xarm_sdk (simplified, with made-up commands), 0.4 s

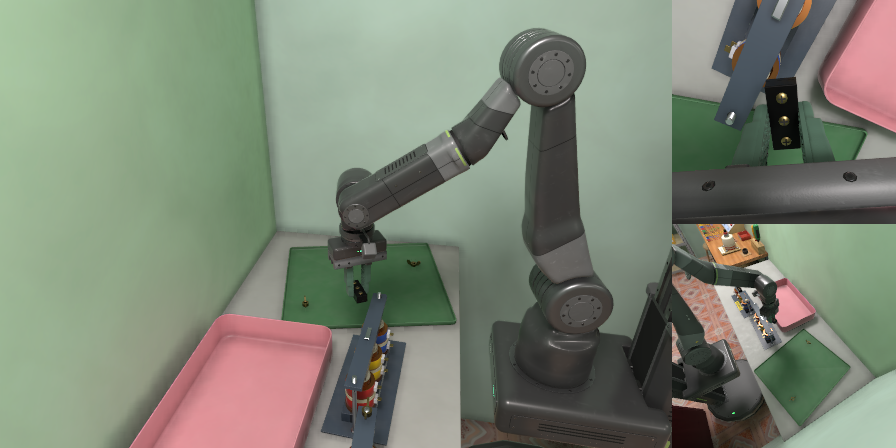R 467 4 193, 0 -1 -100, 86 51 0, 22. Base. Camera 313 818 795, 21 -86 -48, -97 -22 -3
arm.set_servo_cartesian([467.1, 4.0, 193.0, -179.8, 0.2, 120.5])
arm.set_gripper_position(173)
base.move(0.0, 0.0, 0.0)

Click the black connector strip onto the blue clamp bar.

arm.set_servo_cartesian([434.6, 73.0, 186.2, -180.1, -0.2, 91.6])
arm.set_gripper_position(0)
